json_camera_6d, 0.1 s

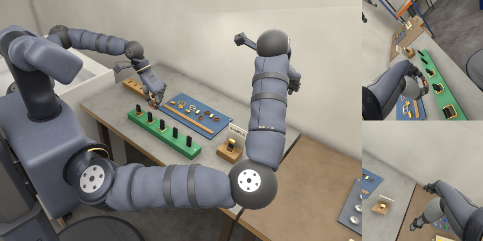R 265 -74 809, -3 75 66, 73 -43 53, 96, tips 15 -12 123, 21 106 124, 4 106 125, -13 107 122, -28 104 102. L -112 -62 1104, -3 75 66, -76 -45 47, 9, tips 15 -30 124, 15 -63 125, 7 -45 63, -10 -42 56, -22 -42 51. Base. Camera 802, 3 -75 -66
{"right": {"position": [0.265, -0.074, 0.809], "rotation": [-0.680, -0.502, 0.535, 0.733, -0.429, 0.528], "gripper": 0.096, "thumb": [0.015, -0.012, 0.123], "index": [0.021, 0.106, 0.124], "middle": [0.004, 0.106, 0.125], "ring": [-0.013, 0.107, 0.122], "little": [-0.028, 0.104, 0.102]}, "left": {"position": [-0.112, -0.062, 1.104], "rotation": [-0.651, 0.490, -0.580, -0.759, -0.446, 0.475], "gripper": 0.009, "thumb": [0.015, -0.030, 0.124], "index": [0.015, -0.063, 0.125], "middle": [0.007, -0.045, 0.063], "ring": [-0.010, -0.042, 0.056], "little": [-0.022, -0.042, 0.051]}, "base": [0.000, 0.000, 0.000]}

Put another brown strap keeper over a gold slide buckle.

{"right": {"position": [0.265, -0.074, 0.809], "rotation": [-0.679, -0.501, 0.536, 0.733, -0.430, 0.527], "gripper": 0.096, "thumb": [0.015, -0.012, 0.123], "index": [0.021, 0.106, 0.124], "middle": [0.004, 0.106, 0.125], "ring": [-0.013, 0.107, 0.122], "little": [-0.028, 0.104, 0.102]}, "left": {"position": [-0.127, -0.056, 1.109], "rotation": [-0.650, 0.484, -0.586, -0.759, -0.448, 0.473], "gripper": 0.000, "thumb": [0.016, -0.040, 0.121], "index": [0.016, -0.055, 0.122], "middle": [0.007, -0.045, 0.063], "ring": [-0.010, -0.044, 0.055], "little": [-0.022, -0.042, 0.050]}, "base": [0.000, 0.000, 0.000]}
